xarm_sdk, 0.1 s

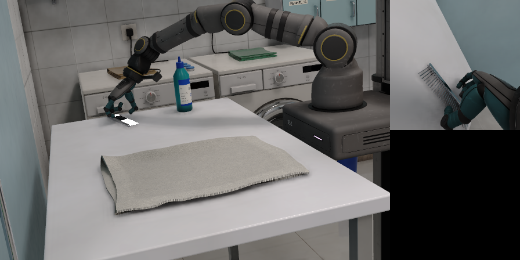R 597 -325 15, 3 -15 -99, 96 27 -1, 30, tips 13 10 91, 13 68 92, 5 36 62. Camera 722 1164 374, -22 -94 -28, -96 25 -10
arm.set_servo_cartesian([597.3, -325.0, 14.5, -179.6, 8.9, 105.7])
arm.set_gripper_position(312)
arm.move_thumb(13.0, 10.1, 91.0)
arm.move_index(13.3, 68.2, 91.5)
arm.move_middle(5.1, 36.5, 62.2)

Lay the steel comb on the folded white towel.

arm.set_servo_cartesian([596.6, -327.1, 9.0, -180.1, 8.9, 105.6])
arm.set_gripper_position(316)
arm.move_thumb(13.1, 9.3, 90.9)
arm.move_index(13.3, 68.4, 91.6)
arm.move_middle(5.9, 36.4, 62.4)
